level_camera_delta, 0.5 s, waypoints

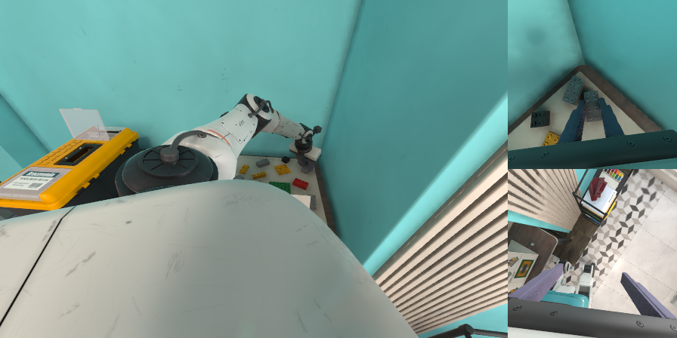R 303 188 -145, 0 100 0, 29 0 -96, 128. L 261 572 709, 32 88 34, 73 0 -68, 30. Base. Head 73 40. Camera 607, 0 64 77, 100 0 0

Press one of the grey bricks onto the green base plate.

R501500501500500500500 L451472459500535500470 B500500500 E498500
